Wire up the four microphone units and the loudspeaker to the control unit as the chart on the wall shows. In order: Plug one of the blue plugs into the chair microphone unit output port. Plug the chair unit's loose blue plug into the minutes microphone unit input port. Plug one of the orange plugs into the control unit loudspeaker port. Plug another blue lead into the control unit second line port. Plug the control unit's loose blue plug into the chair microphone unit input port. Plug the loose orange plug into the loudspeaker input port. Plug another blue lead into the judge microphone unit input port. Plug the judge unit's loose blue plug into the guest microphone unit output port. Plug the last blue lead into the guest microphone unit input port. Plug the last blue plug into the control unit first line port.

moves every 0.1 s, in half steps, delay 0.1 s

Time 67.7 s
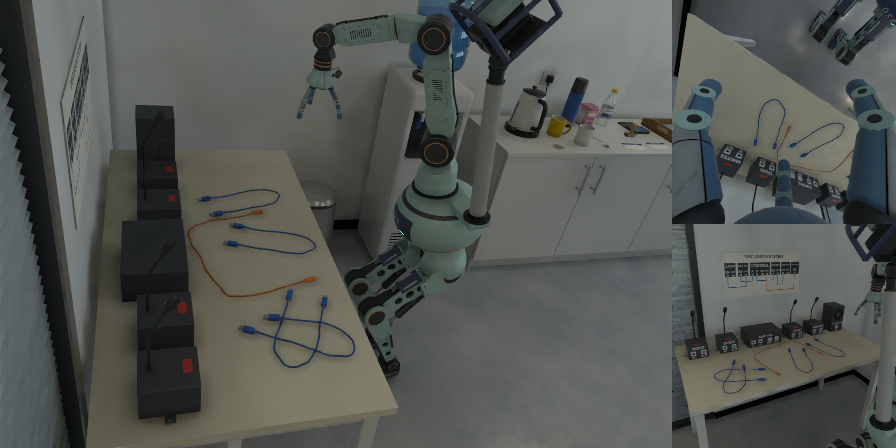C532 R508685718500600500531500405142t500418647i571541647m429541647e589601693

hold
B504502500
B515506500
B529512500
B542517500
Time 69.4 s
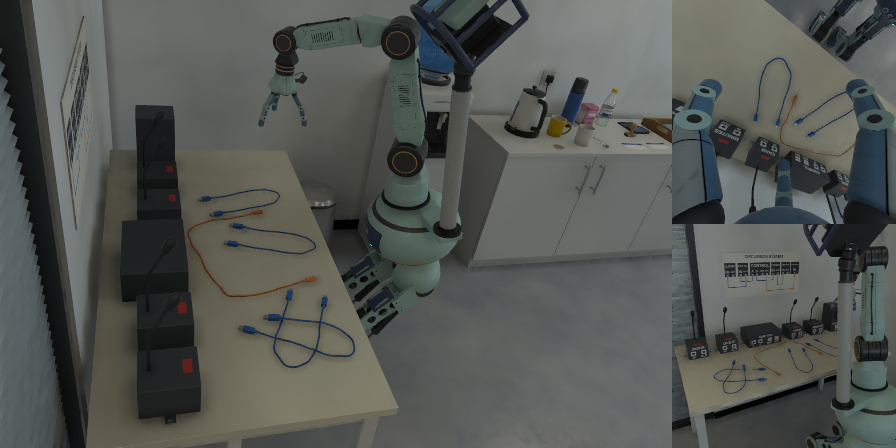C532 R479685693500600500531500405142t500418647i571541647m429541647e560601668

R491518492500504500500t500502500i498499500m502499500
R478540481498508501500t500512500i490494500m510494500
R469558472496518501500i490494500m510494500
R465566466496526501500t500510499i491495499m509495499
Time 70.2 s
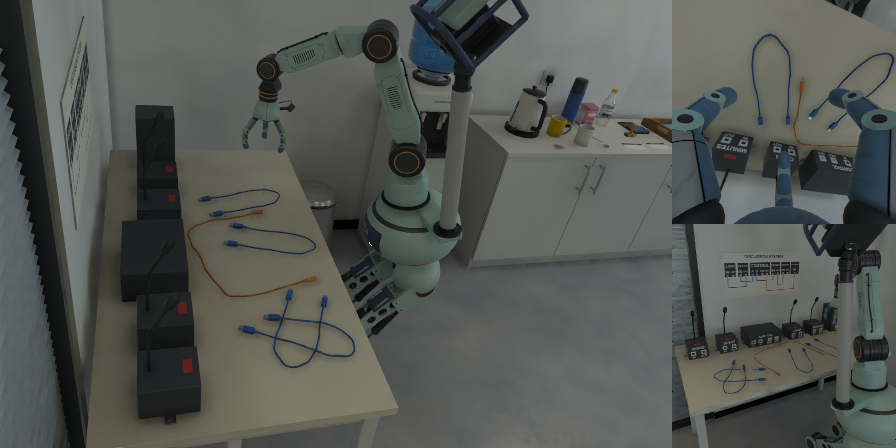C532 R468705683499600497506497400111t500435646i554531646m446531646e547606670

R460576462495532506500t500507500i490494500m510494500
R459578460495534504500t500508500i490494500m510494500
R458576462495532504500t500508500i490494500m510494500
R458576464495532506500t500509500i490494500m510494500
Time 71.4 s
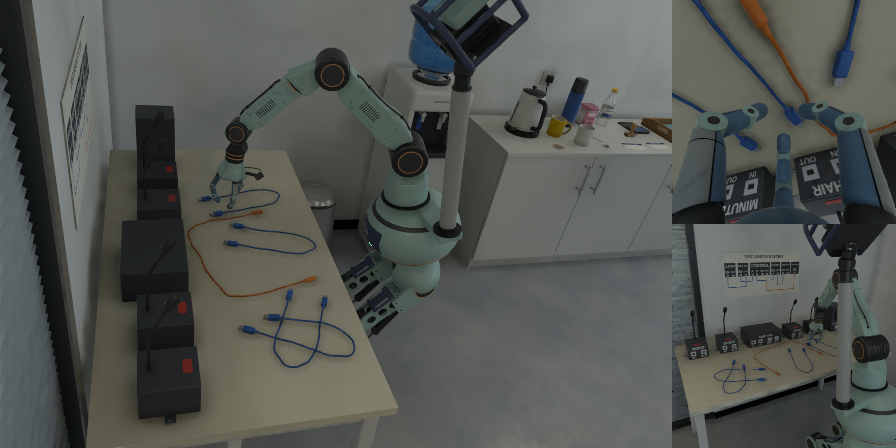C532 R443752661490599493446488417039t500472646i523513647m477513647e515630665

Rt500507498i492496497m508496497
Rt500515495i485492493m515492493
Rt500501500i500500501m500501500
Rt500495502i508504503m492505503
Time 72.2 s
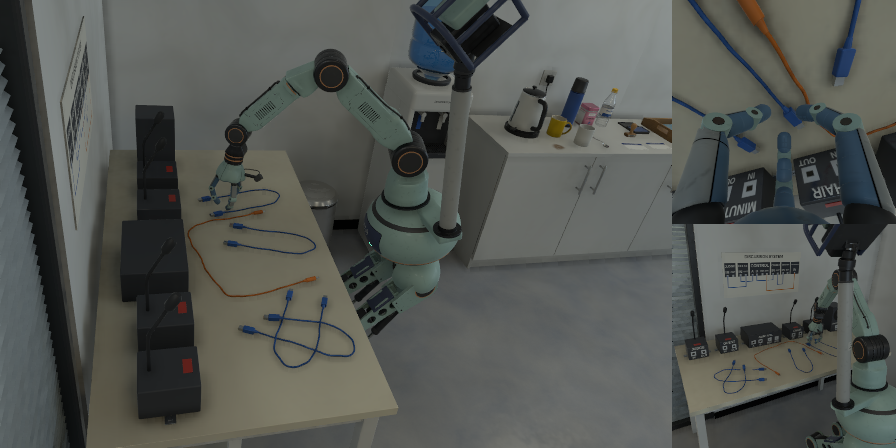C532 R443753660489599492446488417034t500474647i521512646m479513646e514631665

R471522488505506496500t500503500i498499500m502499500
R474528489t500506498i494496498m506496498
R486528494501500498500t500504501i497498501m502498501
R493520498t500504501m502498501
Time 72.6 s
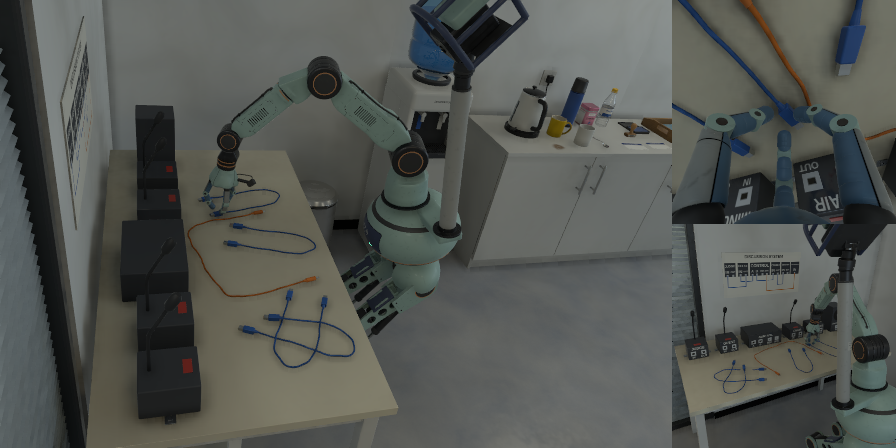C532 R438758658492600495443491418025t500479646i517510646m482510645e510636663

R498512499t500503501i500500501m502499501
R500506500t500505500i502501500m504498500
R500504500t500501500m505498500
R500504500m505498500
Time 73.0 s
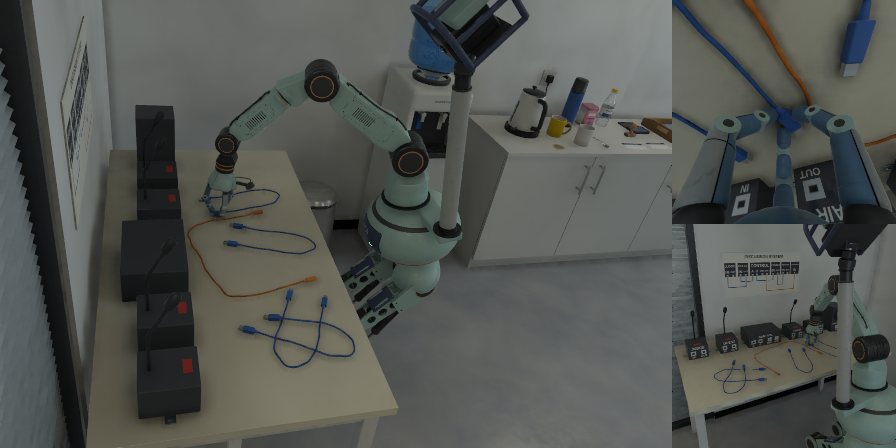C532 R438760658492600495444491418020t500483647i517510647m485509647e508639663

Rt500499500m505498500
Rt500501499i498499499m502499499
Rt500507497i491495496m508495495
Rt500512495i484491492m514492491
Rt500515493i480489489m518490488
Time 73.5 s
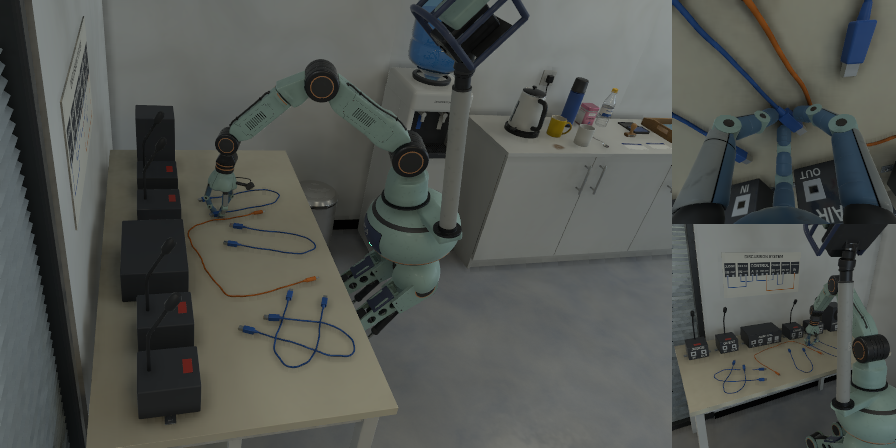C532 R438760658492600495443491418017t500485646i518510646m488506646e508639663

Rt500508496i486492493m510497495
R500498500i486490493m508501497
R500496500t500506497i486489492m508503497
R500494500i486488492m508503497
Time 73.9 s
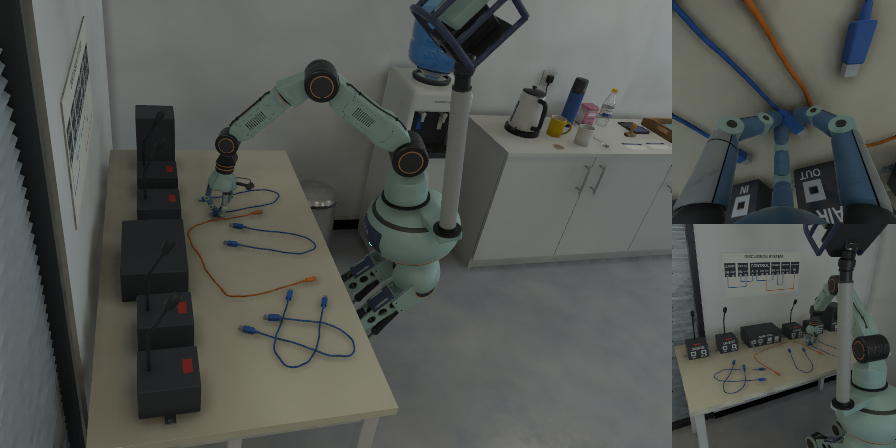C532 R438760658492600495444491418011t500488645i517511646m492501644e508639663

R500488500
R500482500t500507497i486491493m509498495
R500478500
R500476500
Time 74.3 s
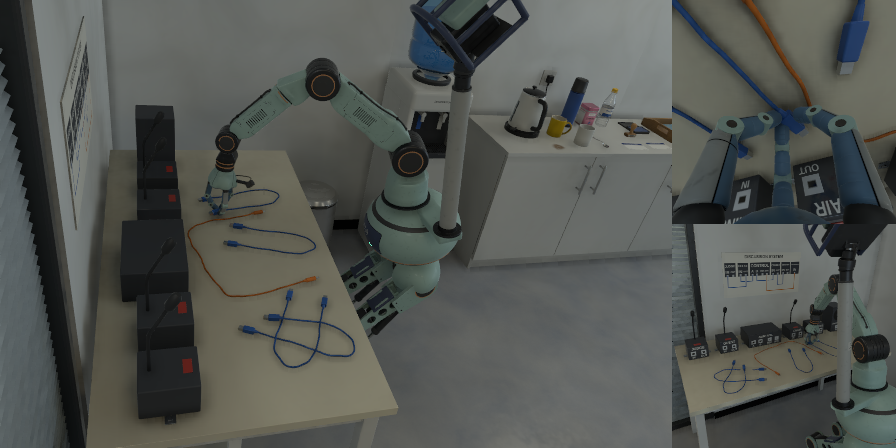C532 R438758658492600495444491418011t500488645i517511646m492502644e509638663

R500480500
R500484500
hold
hold
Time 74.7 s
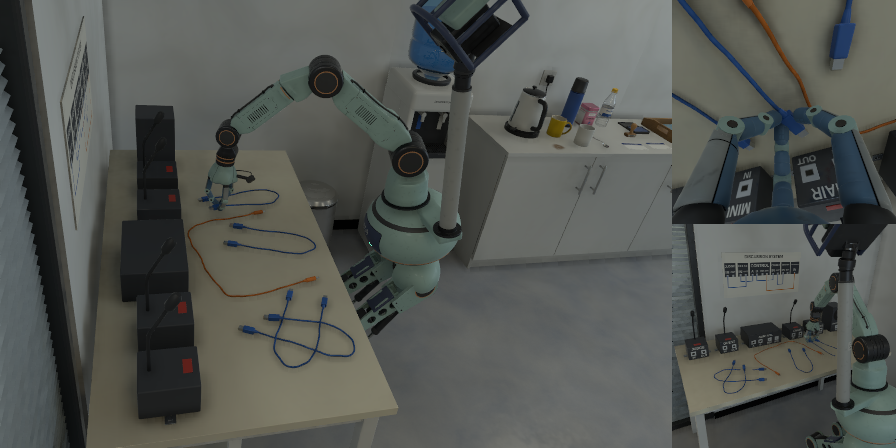C532 R438753658492600495443491418011t500488645i517511646m491501643e511635663

hold
R493484498499508498500
R483470499498516499500
R465482496497524497500
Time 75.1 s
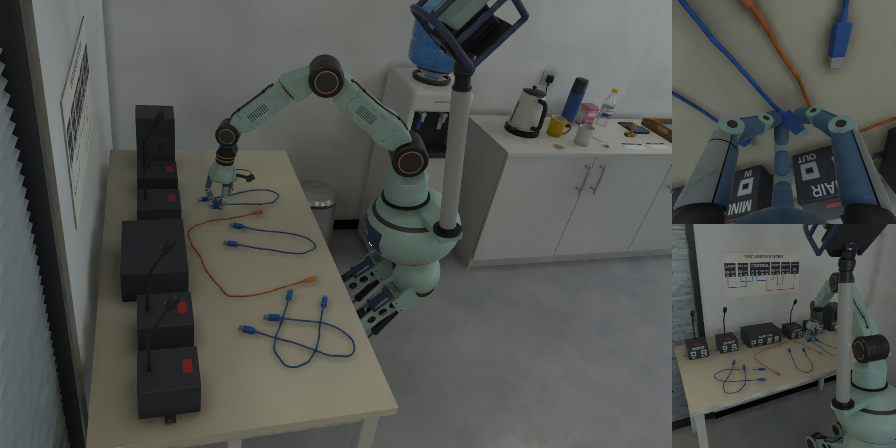C532 R437752658492600495442491419011t500488645i517511646m491501643e511635663

R450502492494530495500
R445512489494530495500
R449512488494526495500t500508496m510498495
R455508488495522497500t500507497m509498496
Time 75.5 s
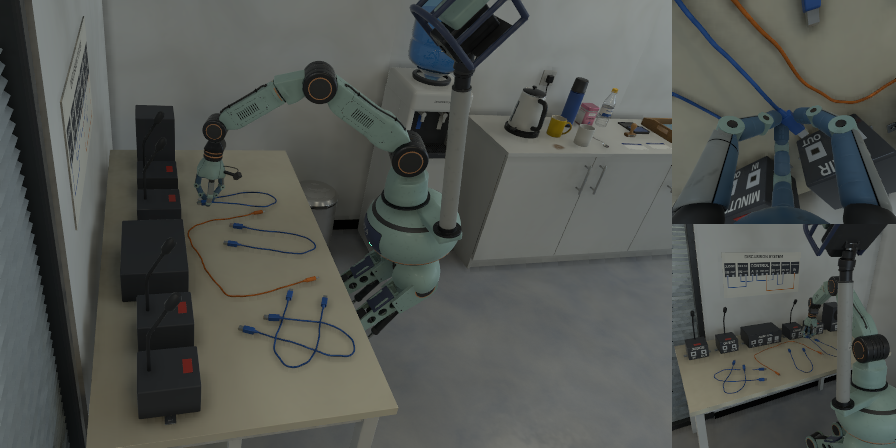C532 R427750657494600493426491433011t500488645i517511646m491501643e506642663

R466506491498516499500
R480504495
R491502496
R498500499
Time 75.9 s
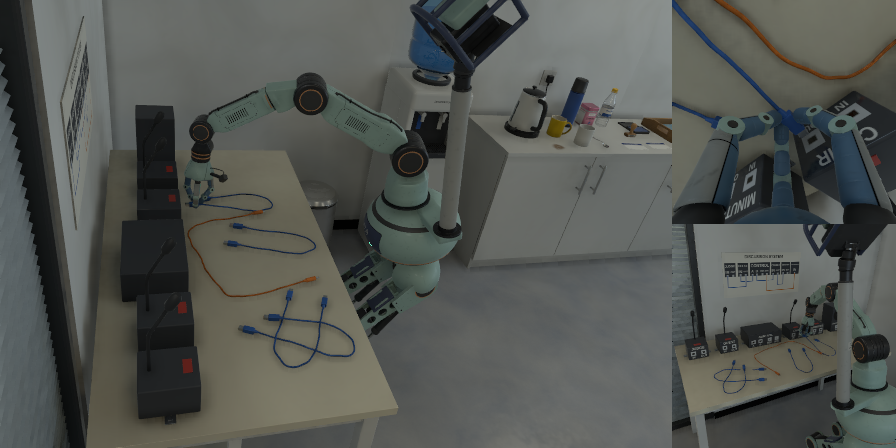C532 R420752655495600492418491443011t500488645i517511646m491501644e501651663

hold
hold
hold
R495500497
R490500495502502499500
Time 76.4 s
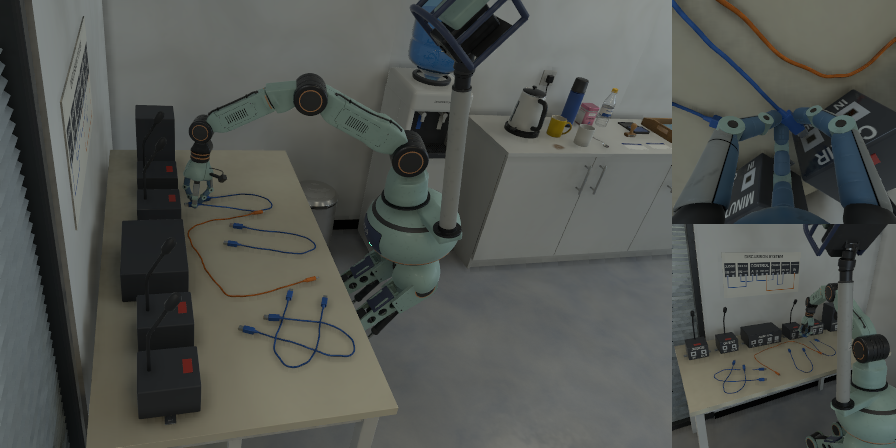C532 R420752655495600492418491443011t500488645i517511646m491501644e501651663

R488500495
R489498497
R491500498
R493500498
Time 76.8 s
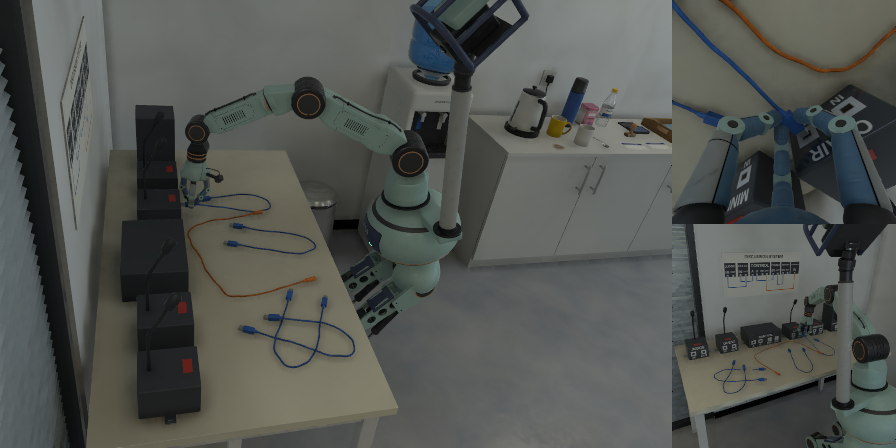C532 R417752654495600493418492443011t500488645i517511646m491501644e500653662

R493500498499500502500
R494500500498500509500
R496500499495498518500
R499498498491498528500
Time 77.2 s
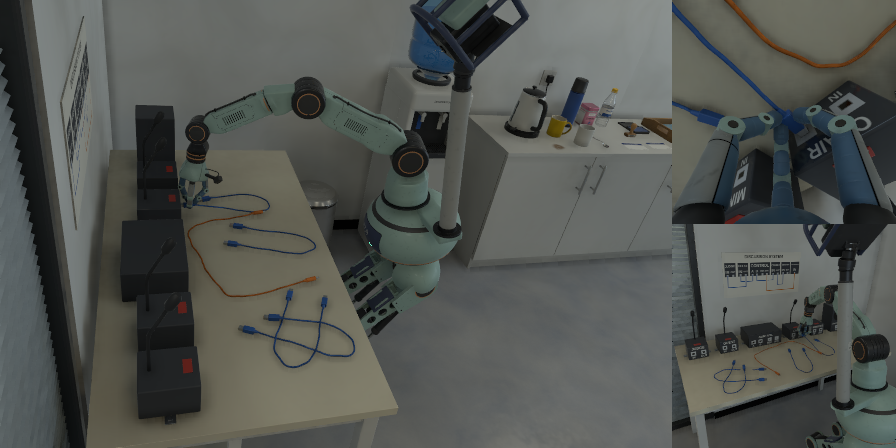C532 R416752653493599492418489443010t500489645i517511646m492501644e500653662

R499498498489500532500t500509495i484490491m512498494
R499498498489500534500t500510495i482489491m514497493
R499498498489500534500t500511494i481489489m515496492
R498498499492500529500
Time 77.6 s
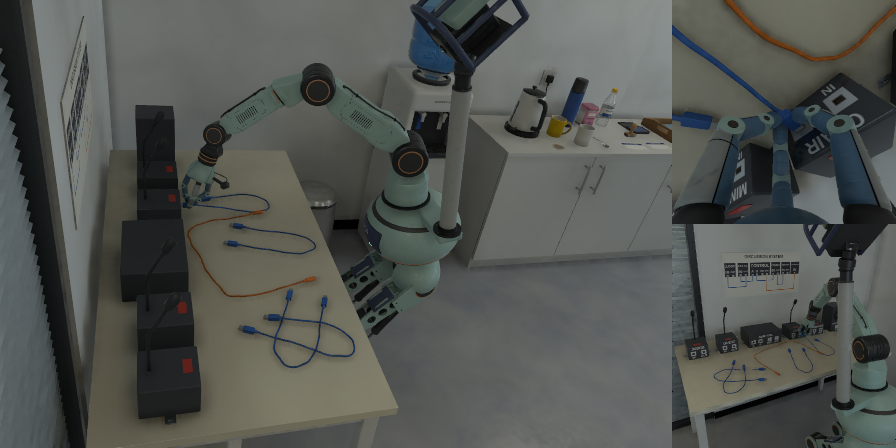C532 R415752653467593484425464445010t500489645i516509647m491499644e505643664

R498500501495502518500t500512494i481489488m516497491
hold
hold
hold
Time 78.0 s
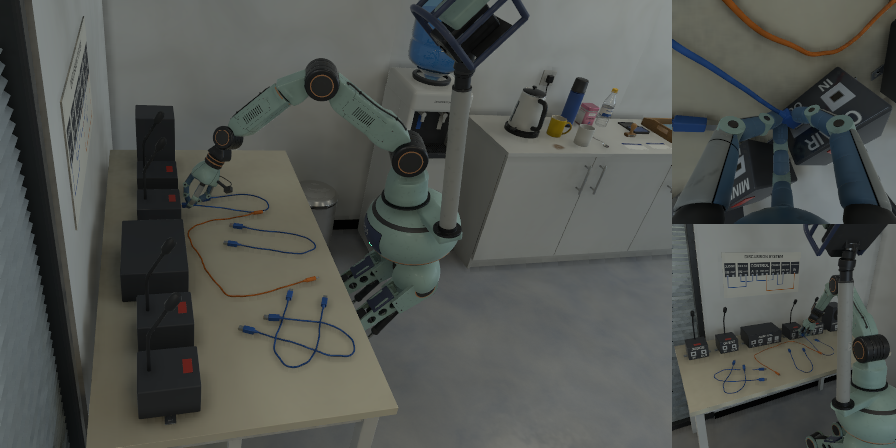C532 R415752653457589482429455446009t500489645i516509647m492500644e508639664

R495498497499498504500t500519489i472484480m523492483
R493498496498498507500t500523485i467480474m528489477
R488498495496500507500t500524484i466480473m528489476
R484498494496500509500
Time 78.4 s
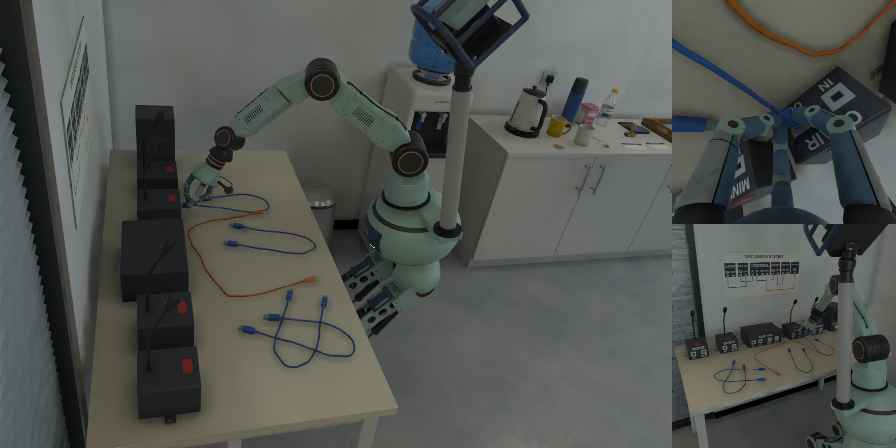C532 R415752653455587481430453446009t500489645i516510647m493499643e508639665

R479498492
R474496491
R472496489
R474500489
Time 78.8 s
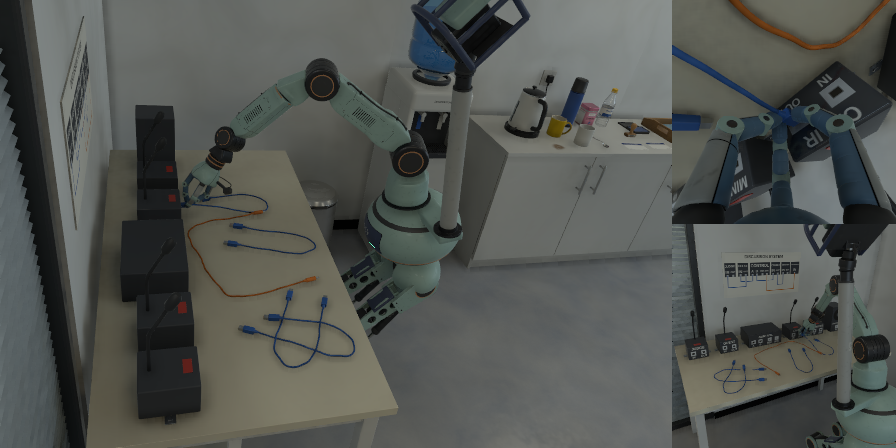C532 R414752653453586481431451446009t500488644i517508646m494496642e508639665

hold
Rm526493479
hold
hold
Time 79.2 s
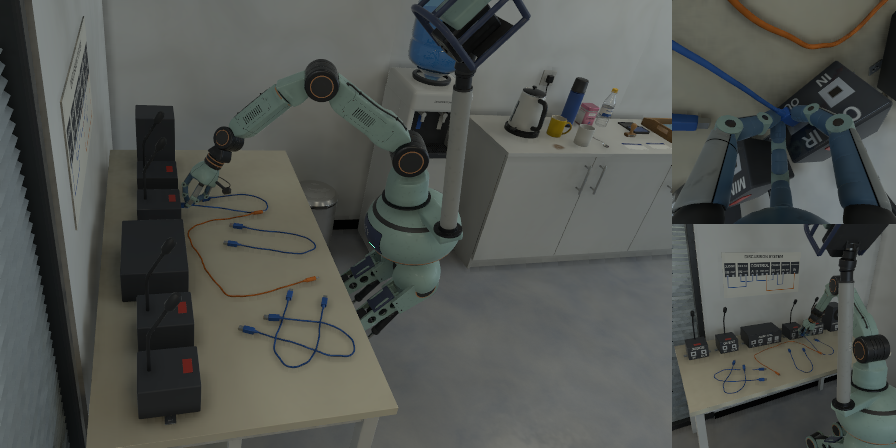C532 R413752653453586481431451446010t500487645i517507646m494495641e507640665

R488500495499500502500t500514493i480490489m514496491
R496500499501502502500t500501500i500500501m501500500
R498500501t500498500i502501500m498501500
R500500500498500501500t500496500i503502500m497502500
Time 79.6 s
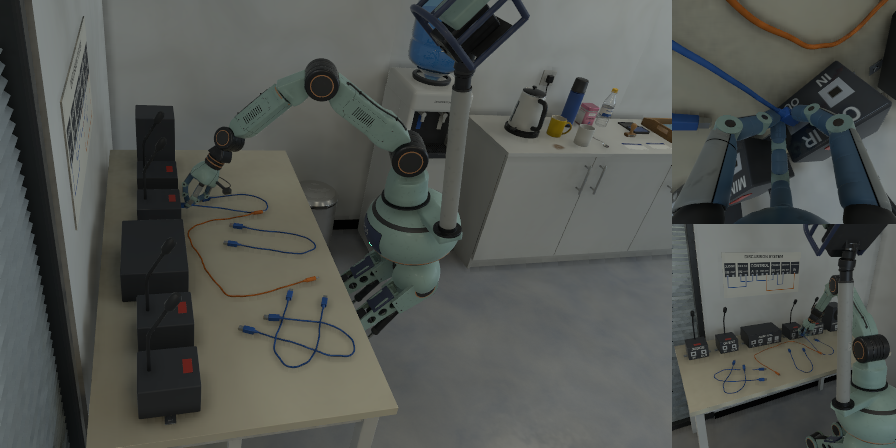C532 R414752653453586482431451447013t500486646i518508648m493496642e508639664

R500502500t500490500i507504499m488509502
R502502501t500489501i506505499m487512504
R504498501t500493501i504504499m489512504
R506494500i499501500m493509503
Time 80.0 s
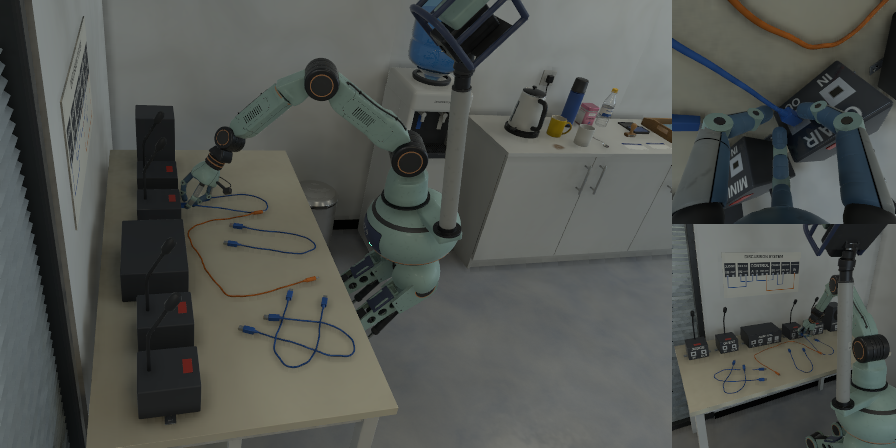C532 R414752653453586481431451447031t500475646i525512647m483505644e508639665

R511486503
R516476504m498504501
R520468505
R525464507501498498500
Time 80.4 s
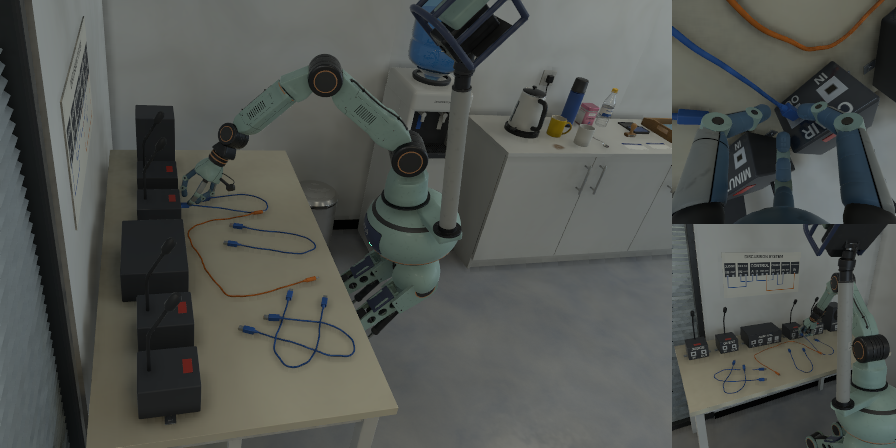C532 R417748654453586481431450447035t500474646i523513647m478512646e510635665

R536474517504494493500
R546484528507488488500
R548490542510480483500
R543490556513476480500
